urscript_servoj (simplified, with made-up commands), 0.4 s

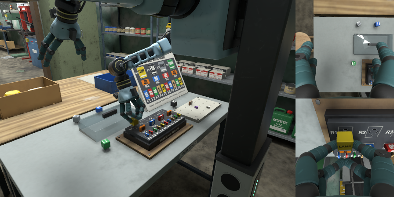R joints 55 -7 -94 64 -99 85 -18, 294 97 105, -41 -3 -91, 2 -100 3, 21, tips 19 -18 129, 19 19 131, -19 4 126, -19 -5 125. L joints 113 86 -110 136 -108 74 -37, 436 295 368, 45 0 -89, 0 -100 0, 112, tips 19 66 131, 19 -66 131, -19 -66 131, -19 66 131. Torso joints 860. Base. Camera -220 600 491, 62 -69 -38, -74 -67 0
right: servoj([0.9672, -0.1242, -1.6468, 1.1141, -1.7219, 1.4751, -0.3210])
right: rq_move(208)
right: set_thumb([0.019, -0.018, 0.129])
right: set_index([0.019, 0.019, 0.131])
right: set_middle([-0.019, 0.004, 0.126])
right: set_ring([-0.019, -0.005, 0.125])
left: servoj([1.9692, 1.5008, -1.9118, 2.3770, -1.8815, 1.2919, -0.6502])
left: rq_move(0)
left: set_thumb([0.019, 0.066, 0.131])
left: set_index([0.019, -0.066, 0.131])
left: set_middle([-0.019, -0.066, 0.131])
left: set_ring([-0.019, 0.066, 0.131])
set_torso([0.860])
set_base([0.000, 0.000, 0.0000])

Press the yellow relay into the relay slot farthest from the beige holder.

right: servoj([0.9633, -0.1141, -1.6507, 1.1272, -1.7251, 1.4704, -0.3169])
right: rq_move(242)
right: set_thumb([0.019, 0.013, 0.113])
right: set_index([0.019, -0.028, 0.094])
right: set_middle([-0.019, -0.026, 0.102])
right: set_ring([-0.019, 0.025, 0.101])
set_base([0.000, 0.000, -0.0002])
